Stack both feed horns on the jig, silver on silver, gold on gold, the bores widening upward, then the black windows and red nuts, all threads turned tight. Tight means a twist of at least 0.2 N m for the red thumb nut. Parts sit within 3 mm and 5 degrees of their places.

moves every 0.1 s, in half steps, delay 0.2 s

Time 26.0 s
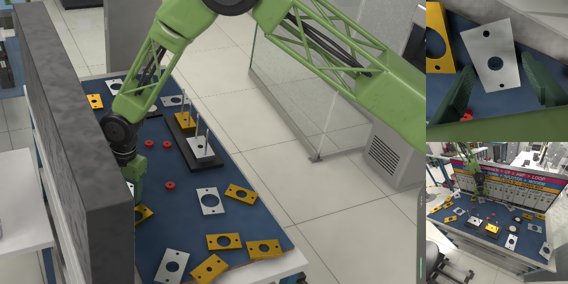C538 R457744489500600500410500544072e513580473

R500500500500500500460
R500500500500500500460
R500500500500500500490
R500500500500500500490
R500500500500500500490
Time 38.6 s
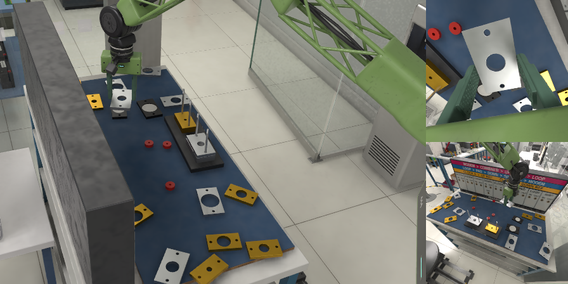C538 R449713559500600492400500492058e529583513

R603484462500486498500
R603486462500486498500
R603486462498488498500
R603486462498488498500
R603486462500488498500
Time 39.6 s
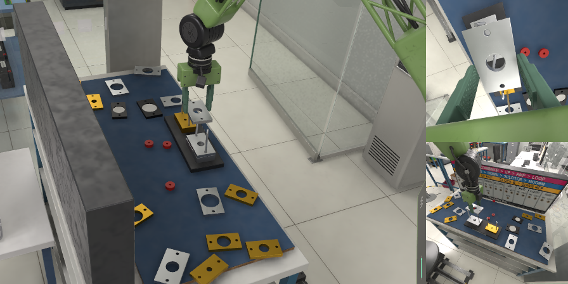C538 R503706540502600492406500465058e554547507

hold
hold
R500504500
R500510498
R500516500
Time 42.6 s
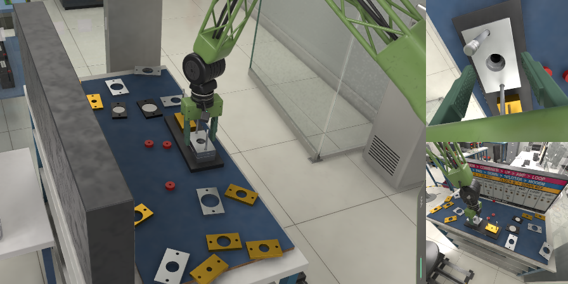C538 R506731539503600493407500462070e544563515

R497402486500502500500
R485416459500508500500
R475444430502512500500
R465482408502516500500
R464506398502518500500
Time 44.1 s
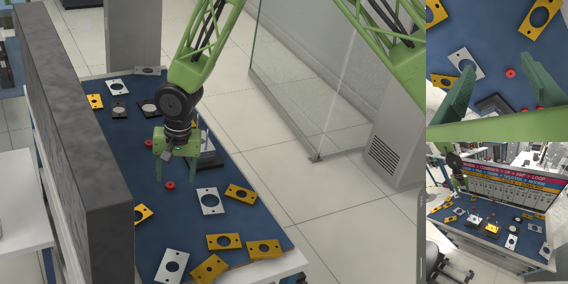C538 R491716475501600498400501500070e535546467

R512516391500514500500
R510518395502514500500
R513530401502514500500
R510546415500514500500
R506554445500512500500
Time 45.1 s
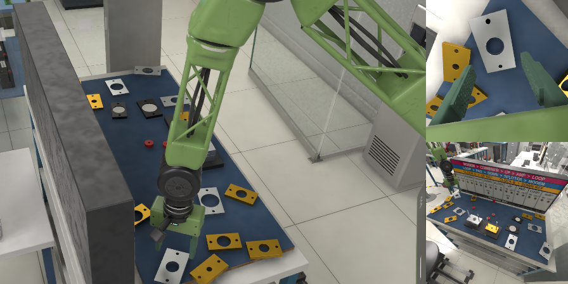C538 R495732435500600500402500522070e522556435

R500504500
R500522498
R498542498
R498546498
R500538500
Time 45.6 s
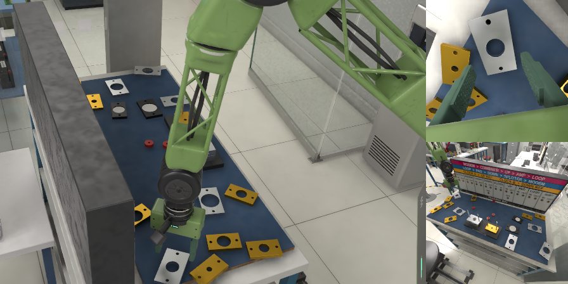C538 R495736435500600500402500522070e520558435

R500528500
R500522500
hold
R500502500
R500502500500500500460
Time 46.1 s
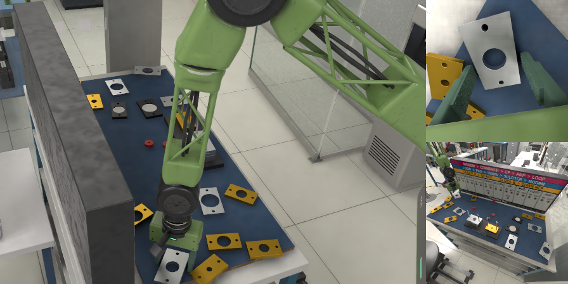C538 R495744435500600500402500522070e514566435

R500502500500500500460
R500502500500500500490
R500500500500500500460
R500498500500500500460
R500498500500500500460
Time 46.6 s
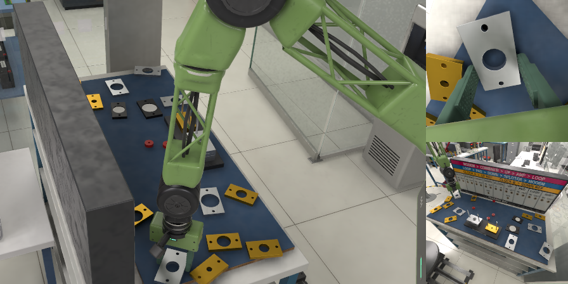C538 R495744435500600500402500522060e514567435

R500500500500500500490
R500500500500500500490
R500500500500500500490
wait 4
R500472500
R500444502
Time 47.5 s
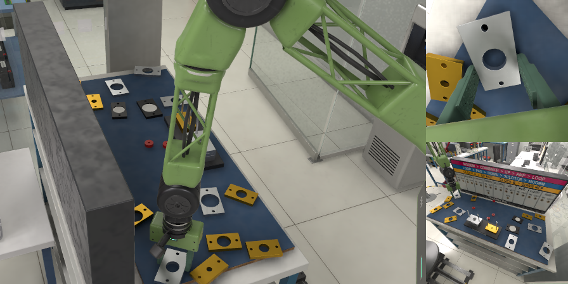C538 R495744435500600500402500522058e514567435

R501418510
R496410524500496500500
R494420553500492500500
R492440577500488500500
R487464595500486500500
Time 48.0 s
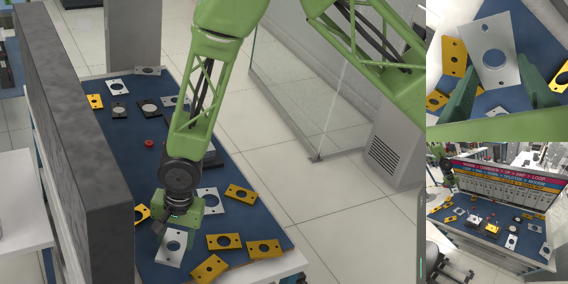C538 R495726439500600500402500520058e524553436

R488478601500484500500
R488484603500484500500
R488484603500484500500
R492482605502484500500
R496482605502484500500
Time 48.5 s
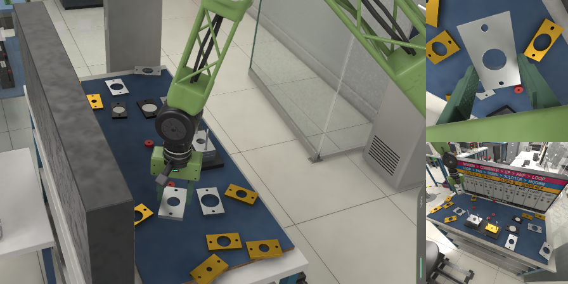C538 R492718463500600500400500507058e532547455

R500482604500486500500
R506482604500486500500
R512482603500484502500
R518482601500484500500
R522482601502484500500
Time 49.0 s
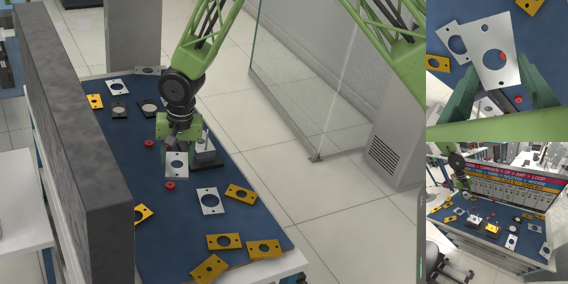C538 R492713494500600500400500491058e538546475

R526482600502484500500
R531482598500484500500
R533482598500484500500
R533484598500484500500
R533486592500484500500
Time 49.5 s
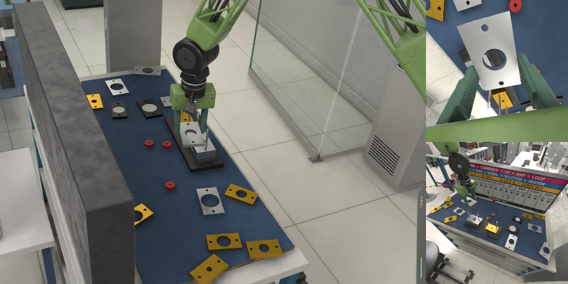C538 R499708522500600500403500475058e547544492

R525502570502486500500
R515518545502488500500
R505518520500492500500
hold
hold
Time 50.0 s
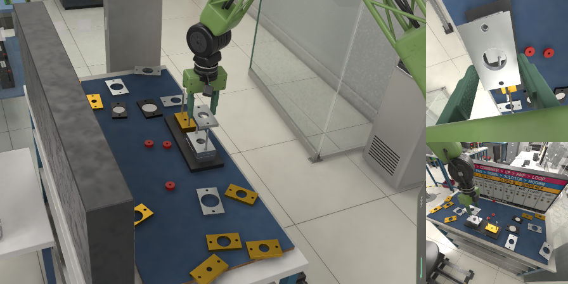C538 R505709540500600500407500463058e554546506

hold
R500506500
R500510498
R500516498
R500518500502500500500
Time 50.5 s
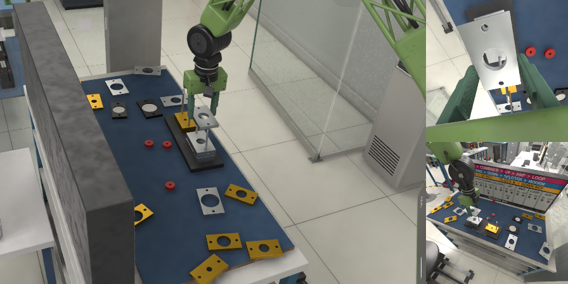C538 R506710541500600500407500462058e554546507

R500522500
R500524500
R500516500
hold
hold
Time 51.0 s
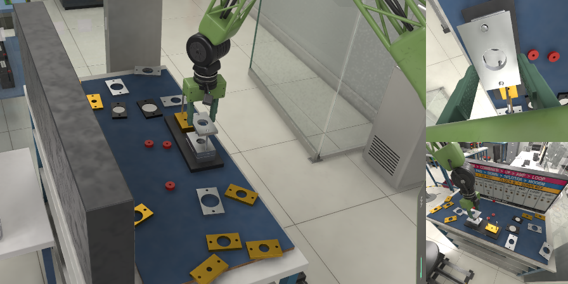C538 R505715540500600501407500462058e551550508

hold
R500526500
R500552500
R500562500
R500552500
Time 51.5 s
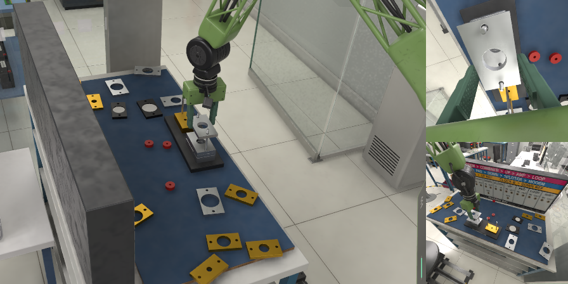C538 R505719540500600501407500462058e550552509

R502536500
R500520500
R500506500
hold
hold
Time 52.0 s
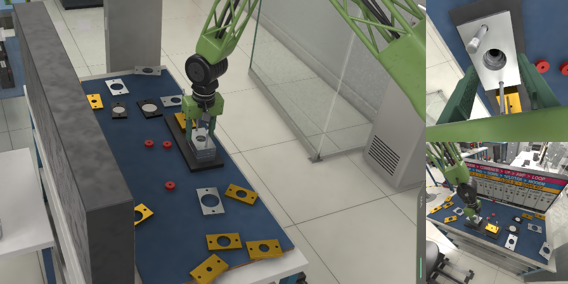C538 R505730540500600501407500462058e544561513

R500502500500500500512
hold
hold
hold
R500488500
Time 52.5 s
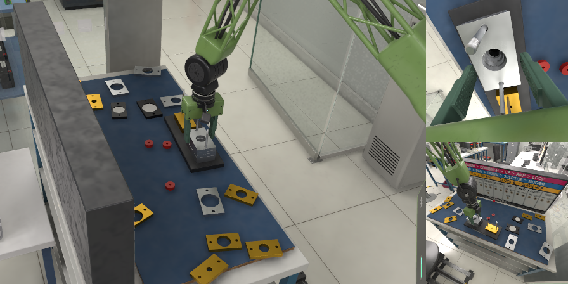C538 R505730540500600501407500462070e544561513

R500468500
R502444500
R500424500
R500418500
R500422500
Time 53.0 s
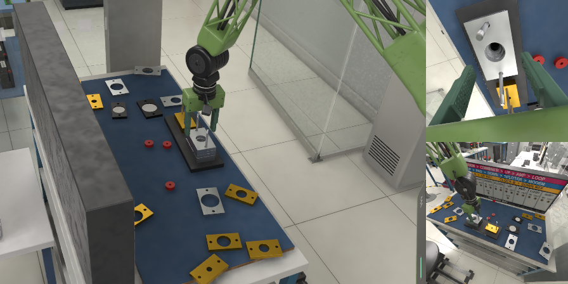C538 R505724540500600501407500462070e547556511

R500444500
R500474500
hold
hold
hold
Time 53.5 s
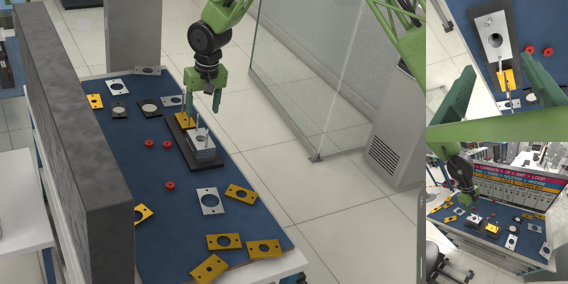C538 R505707540500600501407500462070e555545505

B503497495
B511488481
R500502502 B522477464
B532469451
B535468447
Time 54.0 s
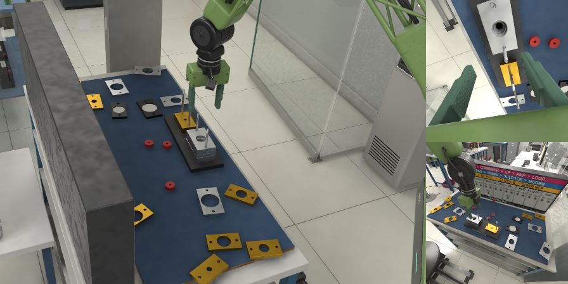C538 R508707550500600501406500466070e555545510

B531473454
B521483469
B508494488
hold
hold
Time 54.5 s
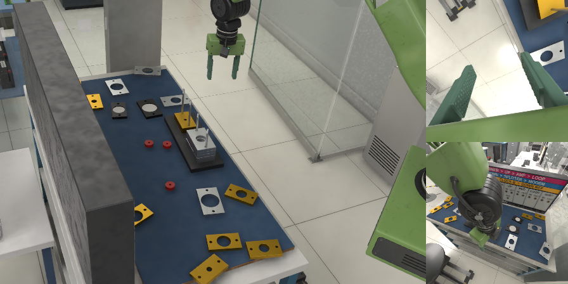C538 R520707594500600500402500481070e561545549

hold
hold
hold
hold
hold
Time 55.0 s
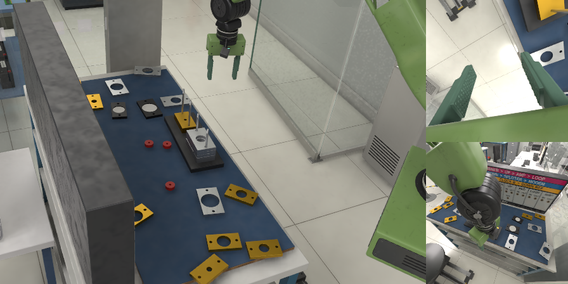C538 R520707592500600501402500481070e562545548

hold
R479504512500516500500
R456510525500534500503
R435518537500548500500
R427522542500556500500
R423524542500562502500
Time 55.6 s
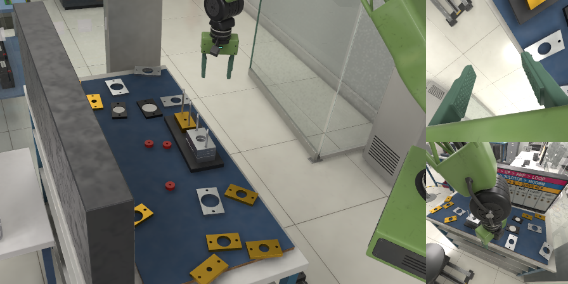C538 R514709596500600500400500498073e559547550

R427526538500564502500
R434524533500562502500
R440524525500562500500
R449526514500564500500
R458528505502564502500
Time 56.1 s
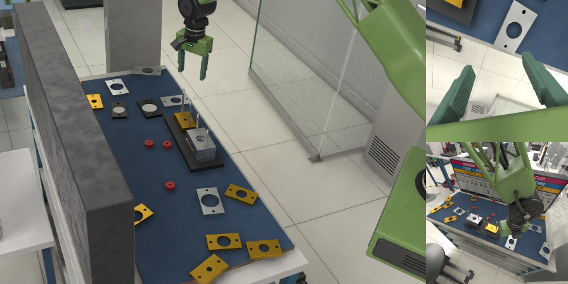C538 R496714605500600500412500548073e549561554

R468542500500562502500
R474554498500558500500
R482560499500542500500
R490550499500524502500
R498528498500512502500
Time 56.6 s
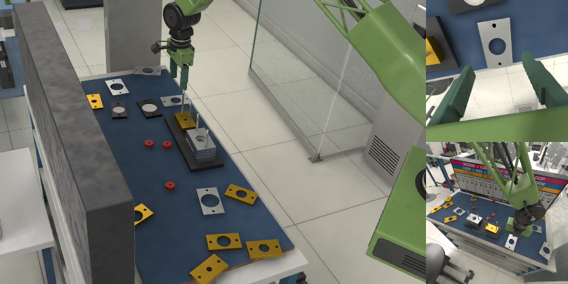C538 R484727607500600500458500591073e540573556

R500510500
hold
hold
R500522500500498500500
R500544500
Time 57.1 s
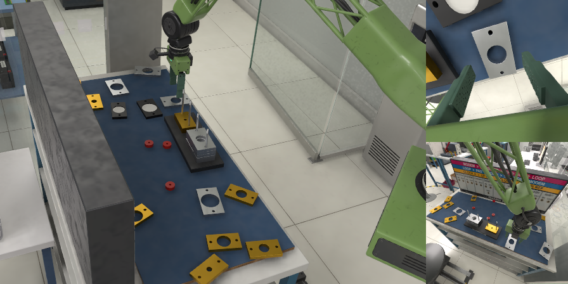C538 R484732607499600500465500594073e538578558

R500550500500498498500
R500538500
R500526500
R500522500
R500512500
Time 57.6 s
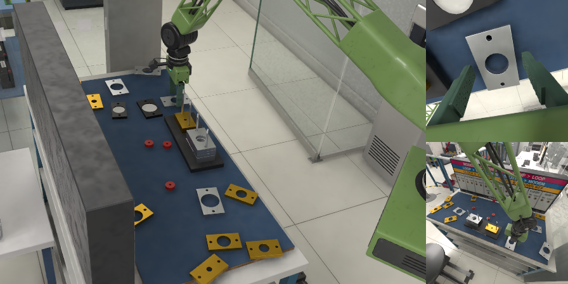C538 R484742607500600500464500593073e535585560

R500502500
hold
R500500500500500500460
R500500500500500500460
R500500500500500500460
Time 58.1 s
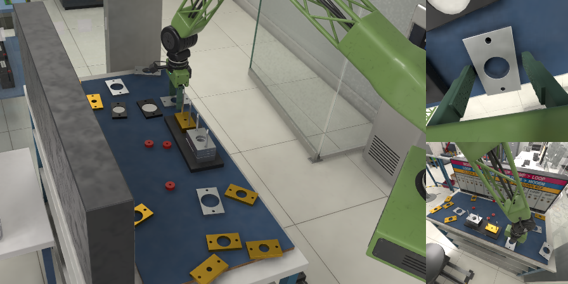C538 R484744607500600500464500593072e535587561

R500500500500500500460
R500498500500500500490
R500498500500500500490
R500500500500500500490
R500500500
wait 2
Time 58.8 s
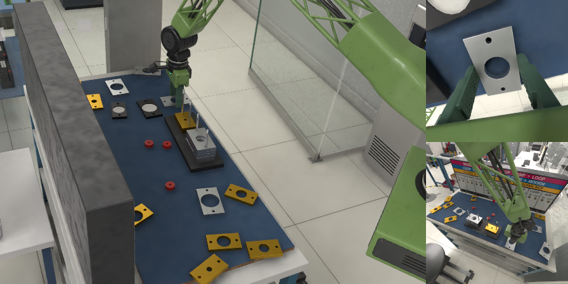C538 R484744607500600500464500593057e535587561

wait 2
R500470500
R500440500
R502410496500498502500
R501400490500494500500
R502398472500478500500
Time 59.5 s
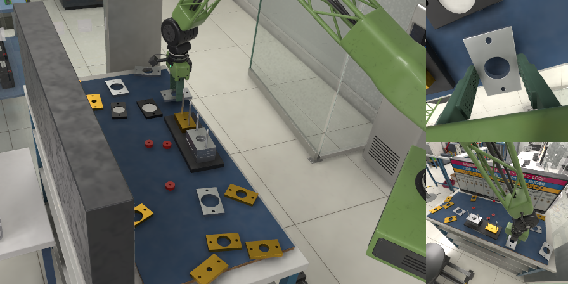C538 R484735607500600500463500593057e536583559

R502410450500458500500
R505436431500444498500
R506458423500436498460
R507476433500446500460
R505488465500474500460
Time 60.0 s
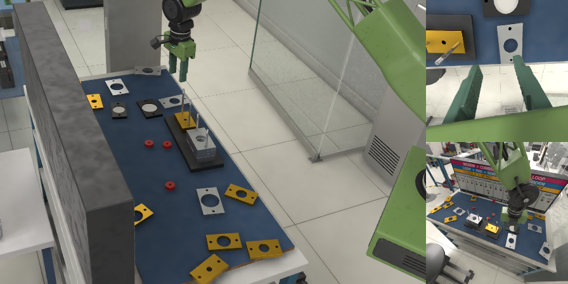C538 R485712595500600501434499575048e542562548

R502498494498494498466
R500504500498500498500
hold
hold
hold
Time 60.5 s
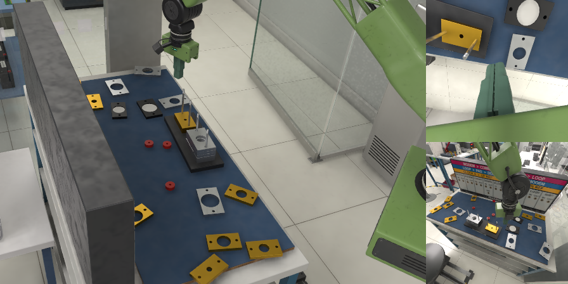C538 R486710588500600500421500562000e542557542

R497500516500512500540
R495504535500524500540
R492530553500532500540
R491558563500534500540
R490574559500532500540
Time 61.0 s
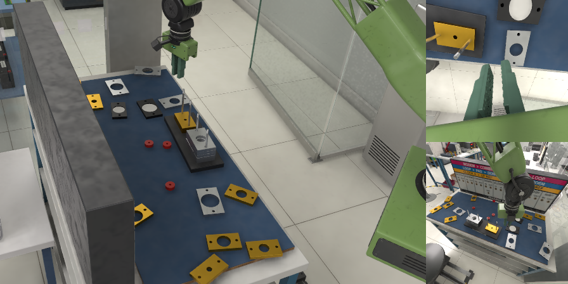C538 R485710591500600500427500568015e542558544

R492576549500528500529
R494566531500520502500
R499552516500512502500
R500526504502506500500
hold
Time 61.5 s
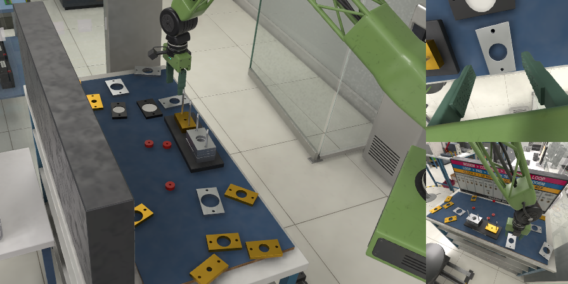C538 R483729605500600500448500585072e538576556

R500500498
hold
R500504500
R500522500
R500542500
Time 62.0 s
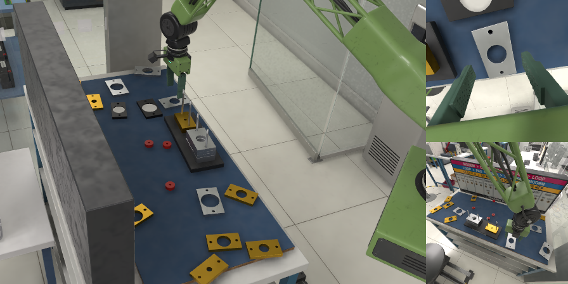C538 R483732606500600500450500587072e537578557

R500548500
R500538500
R500528500
R500522500
R500512500
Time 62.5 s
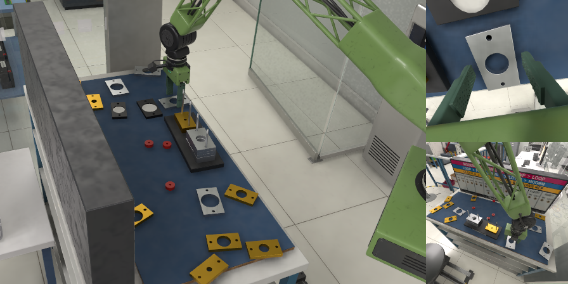C538 R483742606500600500450500587072e535585559

hold
R500500500498500500460
R500500500498500500460
R500500500500500500460
R500500500502500500460
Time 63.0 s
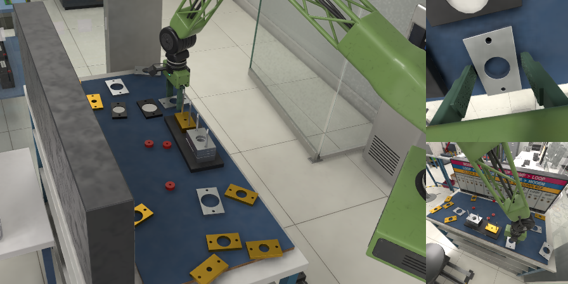C538 R483744606500600499450501587065e534587560

R500500500500500500490
R500500500500500500490
R500500500500500500490
hold
hold
hold
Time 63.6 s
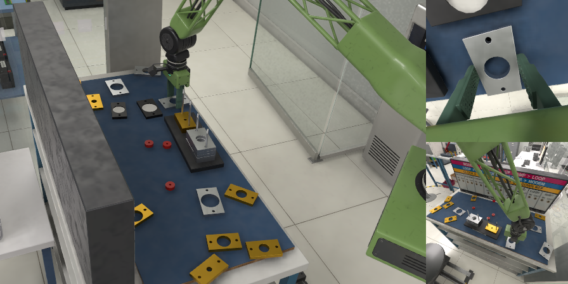C538 R483744606500600500450500587057e534587560

hold
R500474500500502500500
R500444500500504500500
R500414500500506502500
R502402496500510500500
R505396486500518500500
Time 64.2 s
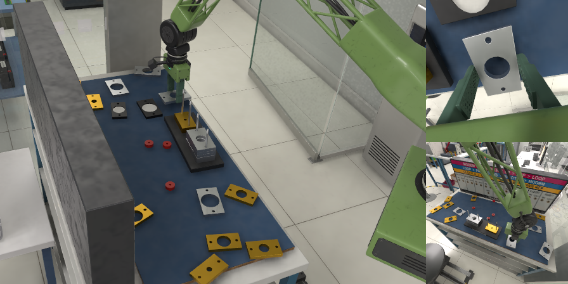C538 R483736606500600500452500588057e535583559

R510402471500526500500
R518420448500538500500
R527440426500550498500
R531462409498558498500
R535480403498560500500
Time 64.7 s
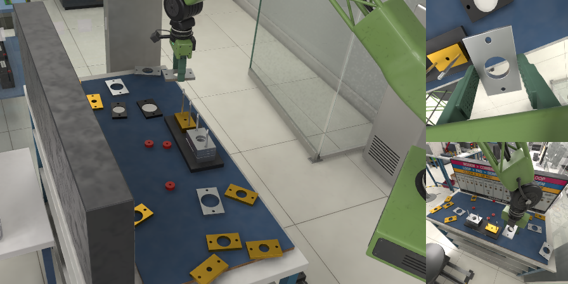C538 R486711597499600500476499597057e543562549

R537492401500560500500
R535492401500560498500
R535494401498562498500
R535494401498562500500
R535494401498562500500
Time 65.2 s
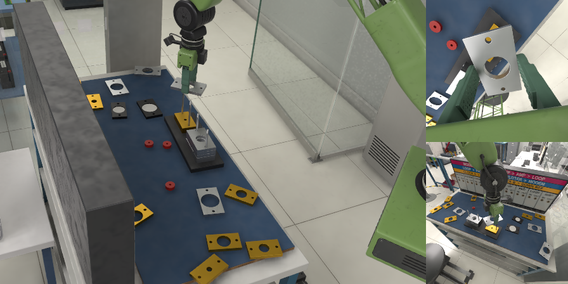C538 R495707570500600501533499594057e546547534

R535494401498562500500
R533498405500562500500
R532502413500560498500
R522512440498554498500
R512520467498542500500
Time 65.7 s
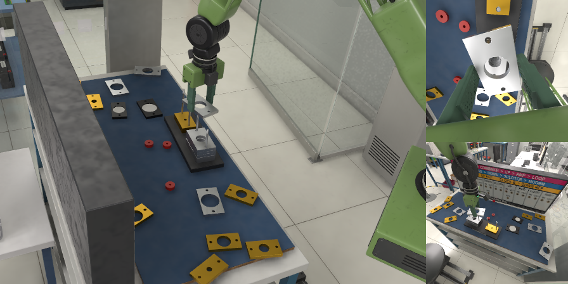C538 R504706546499600501576500565057e546538520

R505516488498524500500
hold
hold
hold
R498506500502500500500
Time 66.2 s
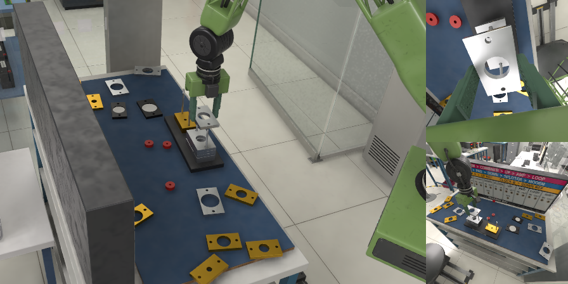C538 R507709537500600500593500537057e544538516

R498512498
R500516498
R500518500
R500522500
R500526500
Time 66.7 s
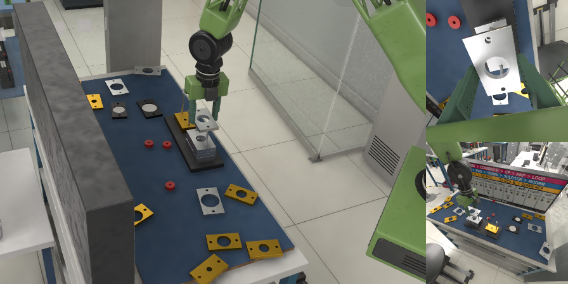C538 R507711537500600500593500538057e543540517

R500516500
hold
hold
R500498502
R500492502
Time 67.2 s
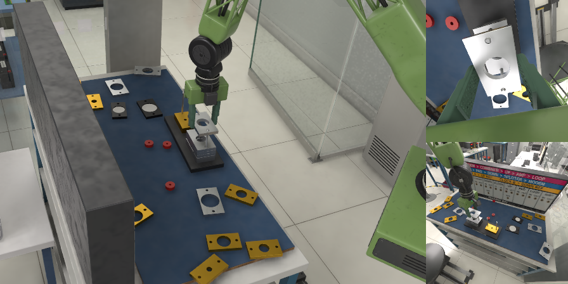C538 R507715537500600500593500538057e540542518

R500488502
hold
R500506500
R500518500
R500514500
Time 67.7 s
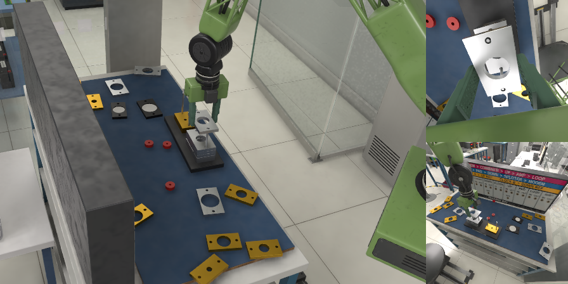C538 R507713537500600500593500538057e541541518

hold
hold
hold
R500524500
R500546500
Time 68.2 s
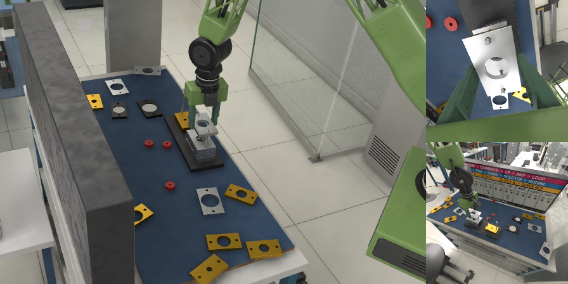C538 R507716537500600500593500538057e540543518

R500552502
R500540500
R500526500
R500516500
R500506500
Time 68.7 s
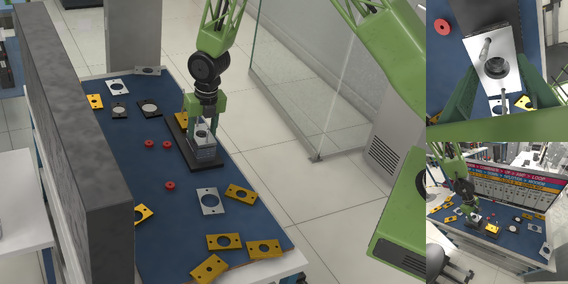C538 R507726537500600500593500538057e534551522

hold
hold
R500504500500502500513
hold
hold
